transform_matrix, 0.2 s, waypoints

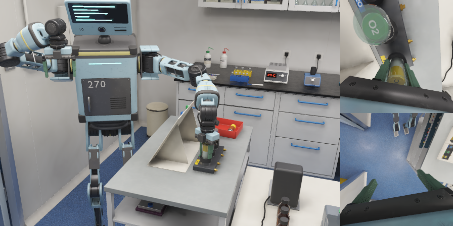R 389 -187 432, 0 0 -100, 0 100 0, 110. L 556 461 76, -1 0 -100, 84 54 0, 39. Base. Camera 1971 82 840, -92 13 -36, 14 99 1
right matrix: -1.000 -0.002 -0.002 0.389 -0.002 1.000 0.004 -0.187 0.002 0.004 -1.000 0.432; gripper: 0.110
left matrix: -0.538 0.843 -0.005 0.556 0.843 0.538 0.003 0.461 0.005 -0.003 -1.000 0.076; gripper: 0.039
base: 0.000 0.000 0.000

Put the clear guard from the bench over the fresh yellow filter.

right matrix: -1.000 -0.002 -0.002 0.389 -0.002 1.000 0.004 -0.187 0.002 0.004 -1.000 0.431
left matrix: -0.538 0.843 -0.005 0.556 0.843 0.538 0.003 0.461 0.005 -0.003 -1.000 0.077; gripper: 0.028
